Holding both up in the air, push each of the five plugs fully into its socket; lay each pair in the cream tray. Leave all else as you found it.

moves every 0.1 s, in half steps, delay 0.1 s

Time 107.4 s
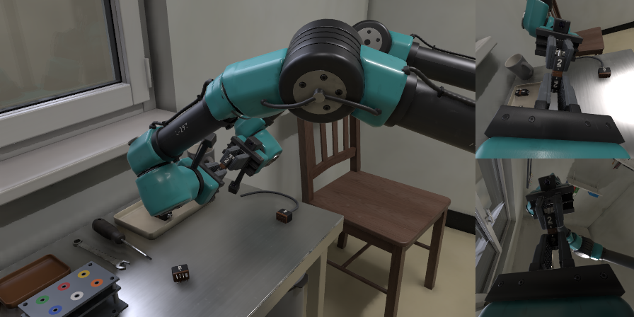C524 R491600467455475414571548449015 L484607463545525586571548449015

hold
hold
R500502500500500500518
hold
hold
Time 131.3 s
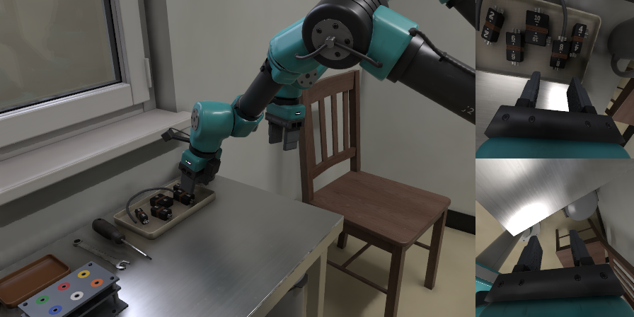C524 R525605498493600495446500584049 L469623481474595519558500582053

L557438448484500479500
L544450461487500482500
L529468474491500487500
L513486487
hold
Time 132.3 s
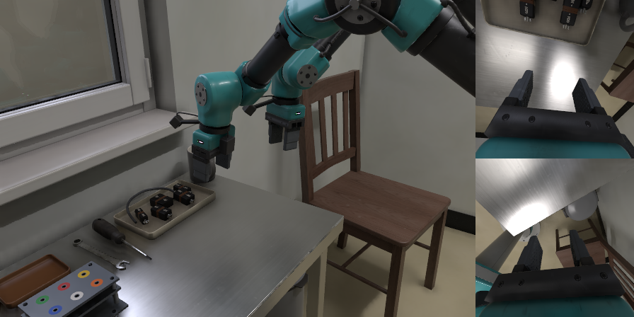C524 R525605498493600495446500584049 L480610470489599508558499582070

hold
hold
hold
hold
hold
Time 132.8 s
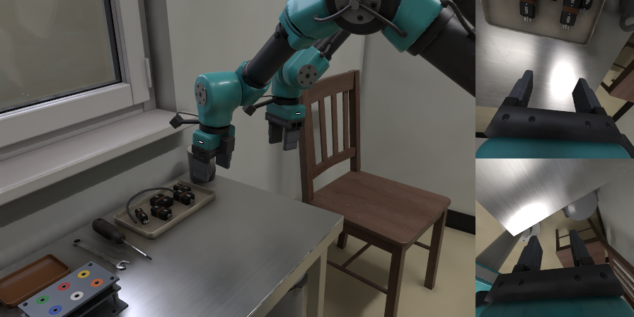C524 R525605498493600495446500584049 L480610470489599508558500582070

done
